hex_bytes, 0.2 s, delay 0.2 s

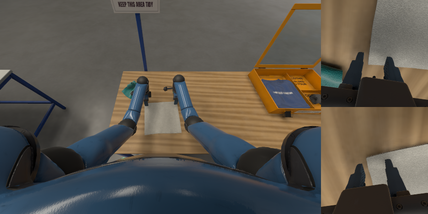R 124 755 494, 1 100 -9, 6 -9 -99, 40. L -116 754 478, 0 100 -9, 6 -9 -99, 40. Base. Head 0 60. Camera 788, 0 87 50, 100 0 0

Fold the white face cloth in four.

7F47F88387FD8037EA93B8007FC847800800800929800800800800800
